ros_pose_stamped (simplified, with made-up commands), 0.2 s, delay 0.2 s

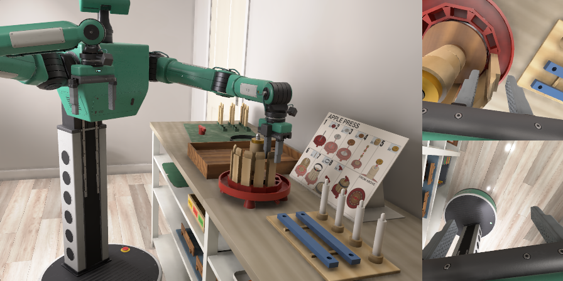R 463 -329 321, 0 0 -100, 0 -100 0, 110. L 806 105 162, 1 0 -100, 95 -31 1, 40. Base. Camera 1413 -971 530, -61 75 -26, 77 64 5
right_pose: {position: {x: 0.4633, y: -0.3292, z: 0.3207}, orientation: {x: -1.000, y: 0.000, z: 0.001, w: 0.001}}
right_gripper: {position: 0.1100}
left_pose: {position: {x: 0.8063, y: 0.1049, z: 0.1625}, orientation: {x: 0.808, y: 0.588, z: 0.006, w: 0.001}}
left_gripper: {position: 0.0401}
base: {forward: 0.0000, left: 0.0000, turn_left: 0.000}

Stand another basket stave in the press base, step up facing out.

right_pose: {position: {x: 0.4628, y: -0.3291, z: 0.3209}, orientation: {x: -1.000, y: 0.000, z: 0.001, w: 0.001}}
left_pose: {position: {x: 0.7966, y: 0.1290, z: 0.2105}, orientation: {x: 0.824, y: 0.567, z: 0.006, w: 0.000}}
base: {forward: 0.0001, left: 0.0000, turn_left: 0.000}
